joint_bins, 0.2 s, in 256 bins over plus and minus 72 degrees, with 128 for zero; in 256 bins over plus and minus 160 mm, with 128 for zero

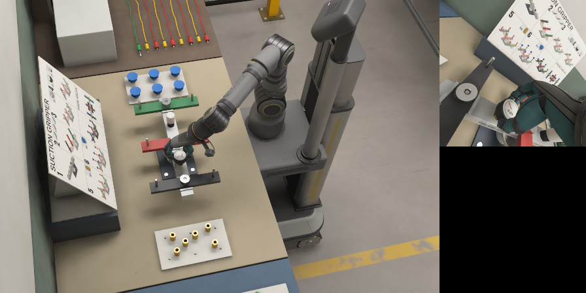R joints 9 -3 48 105 -33 60 70, 419 202 950, 0 1 -100, 95 -31 0, 35, tips 14 16 105, 20 63 105, 5 63 105. Torso joints 390. Base. Camera 602 1211 2491, -17 -54 -82, -97 23 5

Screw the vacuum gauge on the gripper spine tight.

129 124 125 131 135 120 113 107 128 122 129 129 133 128 128 132 129 128 128 128 128
